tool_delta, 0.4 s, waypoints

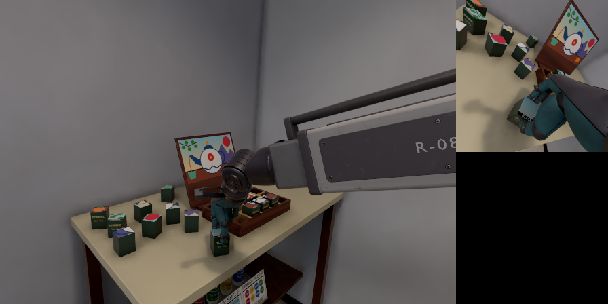R -8 349 591, 1 100 -1, -26 1 96, 37, tips 15 16 122, 24 68 123, 6 69 123, -8 29 72, -17 30 63. Base. Camera 390, 1 22 98, 100 -4 0

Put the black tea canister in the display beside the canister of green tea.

R500500475500500500485t501512498i499492498m500495499r500498494l501500496 B500500500
